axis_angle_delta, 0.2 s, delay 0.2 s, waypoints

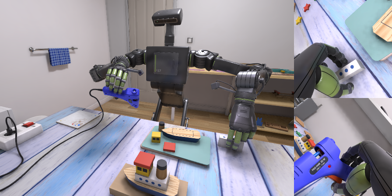R 604 -63 197, 68 10 -73, 59 53 62, 44, tips 16 13 124, 21 71 125, 4 73 126, -13 76 121, -28 69 110. L 522 361 38, -20 2 -98, -97 11 20, 45, tips 15 -17 124, 24 -76 126, 6 -76 126, -10 -40 66, -21 -39 59. Base. Camera 1061 222 370, -88 -32 -34, -34 94 0

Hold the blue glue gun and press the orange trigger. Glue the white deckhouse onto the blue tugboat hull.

right position: 0.0 0.0 0.1; rotation: 0.79 0.61 0.09 0.1; gripper: 3.0; thumb: 0.0 1.6 -0.2; index: 0.0 -0.6 -0.2; middle: -0.1 -0.6 -0.2; ring: 0.0 -0.1 0.0; little: 0.0 -0.1 0.0
left position: 0.0 0.0 0.0; gripper: 4.4; thumb: 0.0 0.0 0.0; index: 0.0 0.0 0.0; middle: 0.0 0.0 0.0; ring: 0.0 0.0 0.0; little: 0.0 0.0 0.0
base: 0.0 0.0 0.0
